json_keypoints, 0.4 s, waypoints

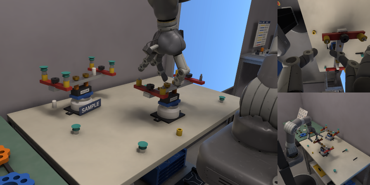R 376 1 206, 2 -28 -96, 99 -12 5, 36, tips 0 -31 176, 30 124 158, 0 28 178, -30 123 159. Base. Camera -74 634 428, 64 -68 -34, -71 -70 6
{"arm": {"points": [373.4, 34.9, 321.3, 347.8, 4.4, 204.7, 403.3, -2.4, 207.7], "thumb": [0.0, -30.9, 175.6], "index": [30.3, 124.1, 157.6], "middle": [0.0, 28.4, 177.7], "ring": [-30.3, 123.0, 158.6]}, "base": [0.0, 0.0, 0.000]}

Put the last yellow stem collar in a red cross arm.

{"arm": {"points": [389.0, 3.0, 322.1, 348.2, -12.1, 206.8, 392.3, -46.9, 209.5], "thumb": [0.0, -31.4, 175.5], "index": [30.3, 124.8, 156.9], "middle": [0.0, 28.5, 177.6], "ring": [-30.3, 125.0, 156.6]}}
